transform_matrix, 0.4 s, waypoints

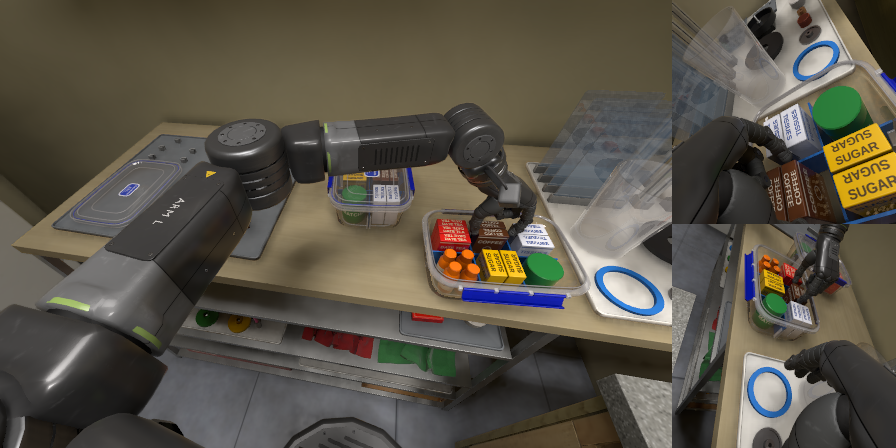R 460 -480 1021, 0 1 -100, 26 97 1, 96, tips 15 -12 123, 21 106 124, 4 106 125, -13 107 122, -28 104 102. L 535 -132 934, 0 -1 -100, -41 91 -1, 35, tips 13 -12 124, 23 -81 126, 6 -43 74, -10 -40 66, -21 -39 60. Base. Head 19 43. Camera 111 24 1336, 63 25 -74, 33 -94 -3
right matrix: -0.966 0.258 -0.002 0.460 0.258 0.966 0.006 -0.480 0.003 0.005 -1.000 1.021; gripper: 0.096; thumb: 0.015 -0.012 0.123; index: 0.021 0.106 0.124; middle: 0.004 0.106 0.125; ring: -0.013 0.107 0.122; little: -0.028 0.104 0.102
left matrix: -0.913 -0.408 0.002 0.535 -0.408 0.913 -0.012 -0.132 0.003 -0.011 -1.000 0.934; gripper: 0.035; thumb: 0.013 -0.012 0.124; index: 0.023 -0.081 0.126; middle: 0.006 -0.043 0.074; ring: -0.010 -0.040 0.066; little: -0.021 -0.039 0.060
base: 0.000 0.000 0.000
head: 0.340 0.751

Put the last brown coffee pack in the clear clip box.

right matrix: -0.967 0.256 0.001 0.460 0.256 0.967 0.008 -0.480 0.001 0.008 -1.000 1.021
left matrix: -0.913 -0.408 0.002 0.528 -0.408 0.913 -0.012 -0.095 0.003 -0.012 -1.000 0.977; gripper: 0.036; thumb: 0.014 -0.011 0.124; index: 0.018 -0.081 0.125; middle: 0.006 -0.044 0.074
